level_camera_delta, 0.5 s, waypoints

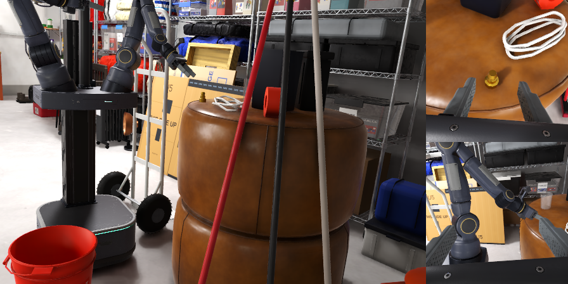R -505 -141 1575, 57 13 81, 82 3 -58, 110. L -101 105 1807, 74 61 -28, -33 -3 -94, 56. Camera 1163, 2 23 97, 100 -8 0

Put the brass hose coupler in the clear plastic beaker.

R500500501500500500500 L503531498505490503500
